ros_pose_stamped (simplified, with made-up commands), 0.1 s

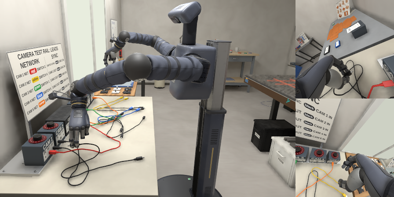R 494 -359 298, 4 6 -100, 82 -58 0, 34, tips 15 22 124, 23 71 125, 6 71 125, -10 40 66, -21 39 59. L 576 365 108, 6 1 -100, 18 -98 0, 7, tips 15 -36 124, 23 -59 125, 6 -58 125, -10 -43 56, -22 -42 51. Base. Camera 356 1141 544, -8 -95 -31, -100 8 1
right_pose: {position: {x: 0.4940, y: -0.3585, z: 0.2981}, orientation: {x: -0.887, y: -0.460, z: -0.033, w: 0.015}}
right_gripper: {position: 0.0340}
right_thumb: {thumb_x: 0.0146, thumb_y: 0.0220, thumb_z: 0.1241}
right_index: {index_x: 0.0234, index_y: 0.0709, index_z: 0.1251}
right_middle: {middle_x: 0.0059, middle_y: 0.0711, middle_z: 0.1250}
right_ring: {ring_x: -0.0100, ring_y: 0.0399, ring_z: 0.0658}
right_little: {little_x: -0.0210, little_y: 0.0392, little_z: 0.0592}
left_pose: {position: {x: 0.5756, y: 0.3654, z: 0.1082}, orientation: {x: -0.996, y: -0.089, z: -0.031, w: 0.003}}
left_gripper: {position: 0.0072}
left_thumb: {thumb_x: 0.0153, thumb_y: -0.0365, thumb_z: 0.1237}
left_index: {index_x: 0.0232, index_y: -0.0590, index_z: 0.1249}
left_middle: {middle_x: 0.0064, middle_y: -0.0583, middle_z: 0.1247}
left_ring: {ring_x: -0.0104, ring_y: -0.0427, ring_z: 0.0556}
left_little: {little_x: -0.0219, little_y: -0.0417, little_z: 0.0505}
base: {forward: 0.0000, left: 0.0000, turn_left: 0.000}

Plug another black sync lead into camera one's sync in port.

right_pose: {position: {x: 0.4943, y: -0.3586, z: 0.2981}, orientation: {x: -0.887, y: -0.460, z: -0.033, w: 0.015}}
right_gripper: {position: 0.0338}
right_index: {index_x: 0.0236, index_y: 0.0714, index_z: 0.1251}
right_middle: {middle_x: 0.0059, middle_y: 0.0711, middle_z: 0.1251}
right_ring: {ring_x: -0.0101, ring_y: 0.0399, ring_z: 0.0656}
right_little: {little_x: -0.0215, little_y: 0.0393, little_z: 0.0586}
left_pose: {position: {x: 0.5959, y: 0.3631, z: 0.0871}, orientation: {x: -0.999, y: 0.007, z: -0.035, w: -0.003}}
left_gripper: {position: 0.0000}
left_thumb: {thumb_x: 0.0163, thumb_y: -0.0535, thumb_z: 0.1177}
left_index: {index_x: 0.0217, index_y: -0.0499, index_z: 0.1218}
left_middle: {middle_x: 0.0061, middle_y: -0.0493, middle_z: 0.1206}
left_ring: {ring_x: -0.0107, ring_y: -0.0426, ring_z: 0.0557}
left_little: {little_x: -0.0211, little_y: -0.0409, little_z: 0.0512}
